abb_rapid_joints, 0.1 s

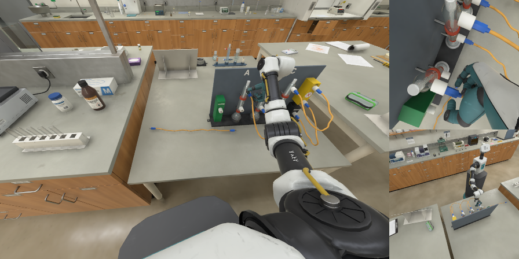R joints 51 40 64 35 -103 102, 562 -528 260, 48 56 -67, -20 -68 -71, 16, tips 17 24 107, 17 68 107, 7 44 68, -10 42 60, -22 40 55. Torso joints 371. Base. Head -19 49. Camera 77 -32 708, 60 -22 -77, -33 -94 0
MoveAbsJ [50.5,39.7,63.6,35.0,-103.0,102.2], vmax, fine, tool0;
g_MoveTo 16.5;
Set_thumb [16.9,24.5,106.9];
Set_index [17.2,68.2,107.3];
Set_middle [6.7,43.6,68.1];
Set_ring [-10.1,41.6,59.6];
Set_little [-21.8,40.4,54.7];
Set_torso [370.7];
Set_base [0.0,0.0,0.0];
Set_head [-19.3,48.6];

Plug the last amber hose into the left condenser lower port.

MoveAbsJ [49.8,41.0,65.4,36.6,-104.0,102.8], vmax, fine, tool0;
g_MoveTo 15.1;
Set_thumb [17.3,25.5,106.0];
Set_index [17.1,68.4,107.4];
Set_middle [6.7,43.6,73.6];
Set_ring [-10.1,40.4,64.1];
Set_little [-20.8,38.8,58.2];
Set_base [0.2,0.0,0.0];
